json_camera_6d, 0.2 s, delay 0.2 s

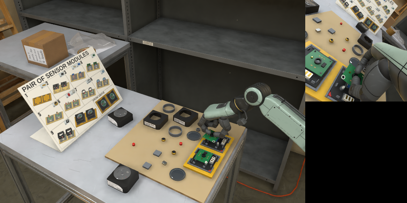R 235 132 1137, 0 81 59, -85 -32 42, 2, tips 22 41 129, 24 70 131, 8 54 76, -14 52 68. Base. Camera 829, -3 -82 -58
{"arm": {"position": [0.235, 0.132, 1.137], "rotation": [-0.529, 0.501, -0.685, -0.849, -0.315, 0.424], "gripper": 0.002, "thumb": [0.022, 0.041, 0.129], "index": [0.024, 0.070, 0.131], "middle": [0.008, 0.054, 0.076], "ring": [-0.014, 0.052, 0.068]}, "base": [0.000, 0.000, 0.000]}

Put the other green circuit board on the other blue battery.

{"arm": {"position": [0.249, 0.133, 1.146], "rotation": [-0.529, 0.506, -0.681, -0.849, -0.311, 0.428], "gripper": 0.000, "thumb": [0.023, 0.046, 0.127], "index": [0.025, 0.066, 0.129], "middle": [0.008, 0.054, 0.075], "ring": [-0.014, 0.052, 0.068]}, "base": [0.000, 0.000, 0.000]}
